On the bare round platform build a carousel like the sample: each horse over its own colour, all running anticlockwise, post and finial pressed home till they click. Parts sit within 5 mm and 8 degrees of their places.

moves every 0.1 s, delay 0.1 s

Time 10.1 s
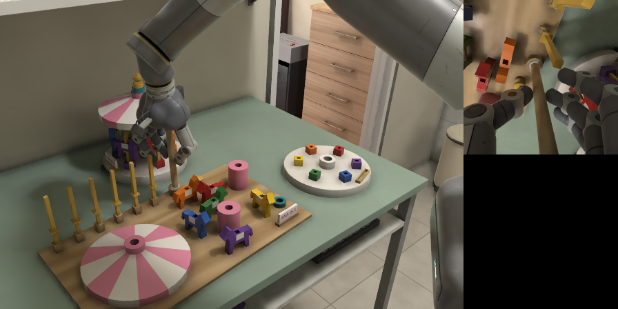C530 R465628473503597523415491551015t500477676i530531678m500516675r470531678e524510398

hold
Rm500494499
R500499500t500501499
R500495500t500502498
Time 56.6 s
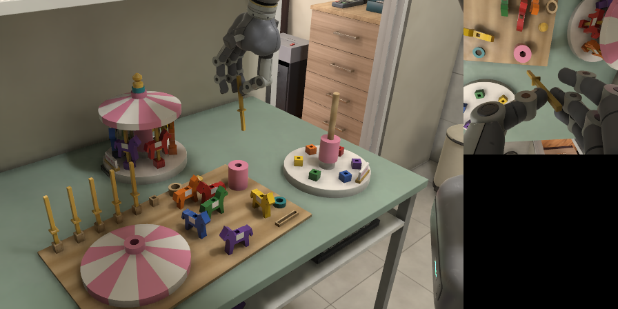C530 R510591489483597515427477565001t500497671i530532679m500522680r470532678e555482396

R558489522500497499500
R559491522500497499500
R559493522499497500500
R560496522499498500500
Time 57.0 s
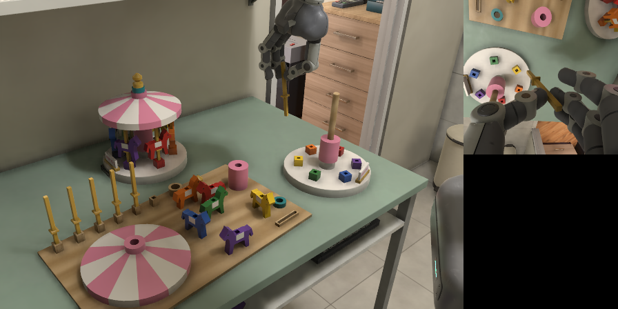C530 R536586499483597514424478561001t500497671i530532679m500522680r470532678e566479400

R560502522500498500500
R558509521500498499500
R554521520500498499500
R547532518501498500500e507514528
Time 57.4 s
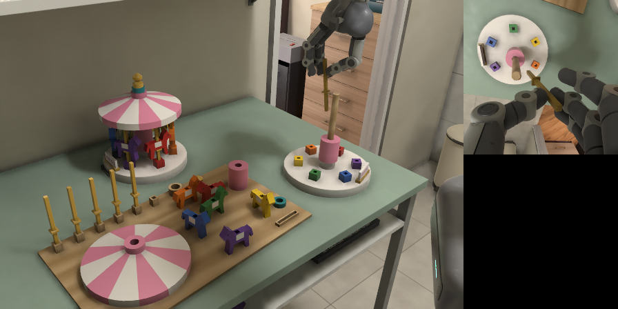C530 R562589509482598513422478558001t500497671i530532679m500522680r470532678e573480408

R535542513501498500500e503517527
R521545508
R510541504500499499500
R504533502
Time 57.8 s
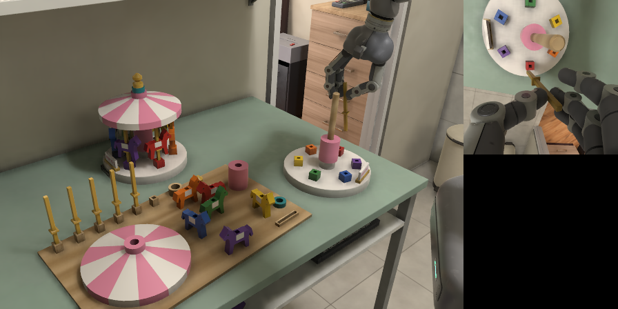C530 R576607514482598512420478556001t500497671i530532679m500522680r470532678e576487421

R501522500501500500500
R500513499
R500505499
hold
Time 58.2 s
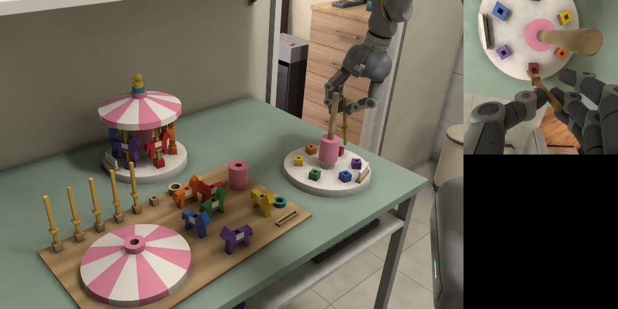C530 R577616514482597513420478556001t500497671i530532679m500522680r470532678e576491426

R500500500
hold
R500500500501500501500
R500500499503500505500
R501500497506500508500
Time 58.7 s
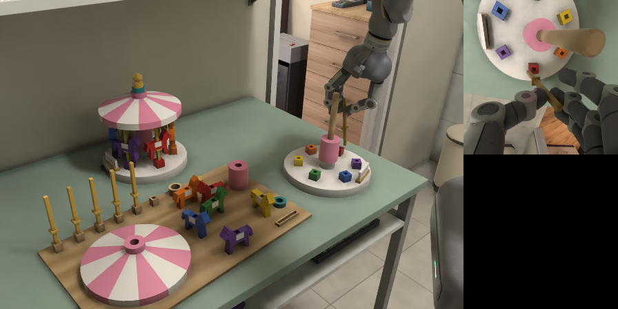C530 R577616514481597514420477556001t500497671i530532679m500522680r470532678e576491426

R502501498507500508500
R501503498505500507500
R500504499503500504500
R501505500
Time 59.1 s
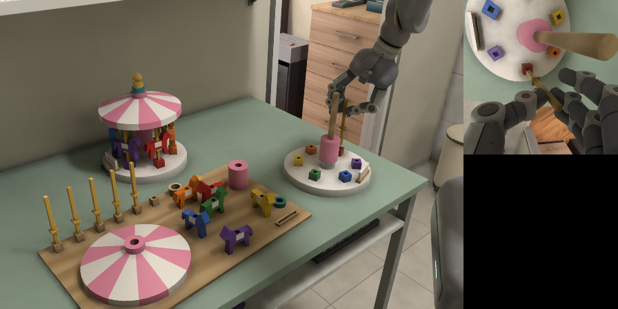C530 R577617514470593521424463553001t500497671i530532679m500522680r470532678e584488425

R500505500
R499506500
R500509500
R501512500
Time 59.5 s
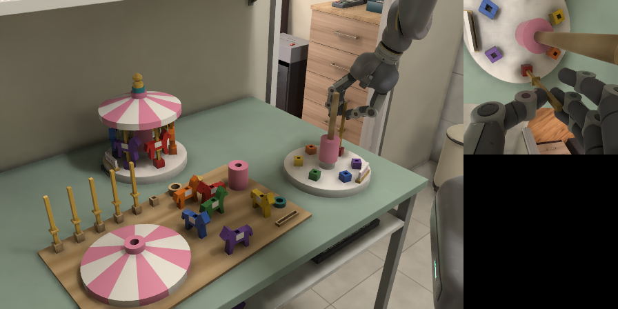C530 R577619514469593522424462553001t500497671i530532679m500522680r470532678e585489426

R501511500
R500508499
hold
hold
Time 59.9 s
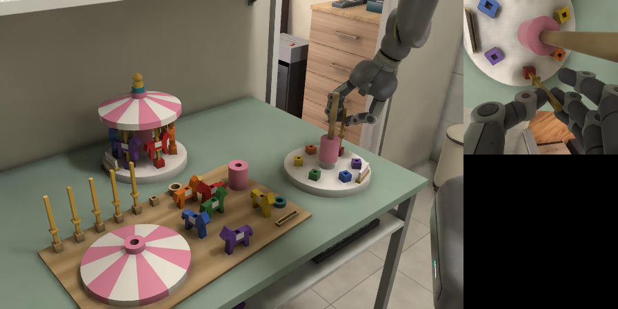C530 R577624514469593522424462553001t500497671i530532679m500522680r470532678e585491428

hold
hold
Rt500499500m500495498
R500500500500499500500t500501500m500499500
Rt500499500i500502500m500502500r500502500
